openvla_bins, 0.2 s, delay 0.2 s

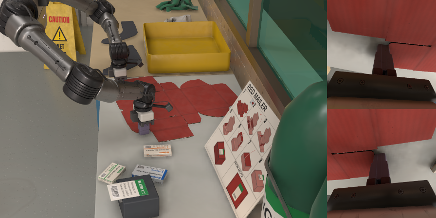R -76 85 1883, 0 86 50, 37 47 -80, 0. L -197 -104 2208, -1 86 51, 25 50 -83, 0. Camera 1827, 1 -87 -50

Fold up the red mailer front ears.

125 127 124 128 129 127 1 126 126 124 128 130 127 1
